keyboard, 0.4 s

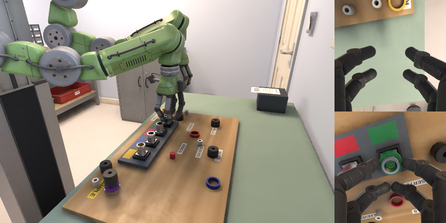R 4 311 658, 0 100 0, 60 0 80, 27, tips 18 -20 147, 18 23 146, -18 8 143, -18 -7 142. L 38 267 884, 0 100 0, -85 0 53, 40, tips 18 28 147, 18 -28 147, -18 -28 146, -18 28 147. Base. Camera 374, -1 40 91, 100 2 0

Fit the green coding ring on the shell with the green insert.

R> f9 x15
